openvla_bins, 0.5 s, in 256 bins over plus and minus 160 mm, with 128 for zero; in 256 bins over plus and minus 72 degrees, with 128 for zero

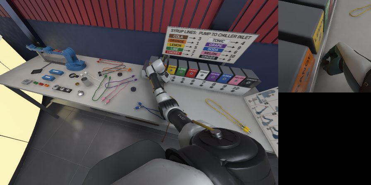R 220 -123 831, -7 16 98, 90 43 0, 0, tips 7 41 122, 15 65 126, 7 45 62, -10 43 56, -22 42 51. Base. Head -25 48. Camera 600, 1 -64 -76

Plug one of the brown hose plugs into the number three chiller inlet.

128 128 128 128 128 128 16 128 116 130 127 138 129 128 128 130 128 127 130 128 128 129 128 128 128 128 128
